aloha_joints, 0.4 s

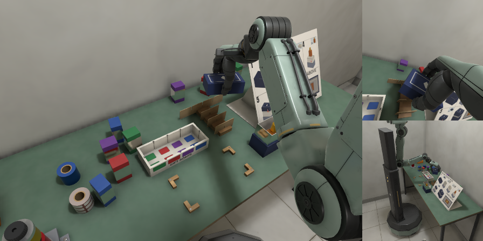R joints 37 -14 128 4 -71 1, 428 -216 218, 12 1 -99, 80 -60 9, 67, tips 19 11 149, 27 98 150, 5 98 150, -16 98 146. Torso joints 820. Base. Camera 85 312 631, 51 -51 -70, -70 -72 2
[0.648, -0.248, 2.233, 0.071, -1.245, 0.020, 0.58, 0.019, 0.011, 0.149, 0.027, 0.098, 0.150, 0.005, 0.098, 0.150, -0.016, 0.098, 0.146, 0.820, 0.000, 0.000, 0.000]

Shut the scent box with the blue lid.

[0.984, -0.280, 2.219, 0.409, -1.318, -0.448, 0.45, 0.019, 0.022, 0.148, 0.027, 0.091, 0.150, 0.005, 0.096, 0.150, -0.016, 0.096, 0.146, 0.820, 0.000, 0.000, 0.000]
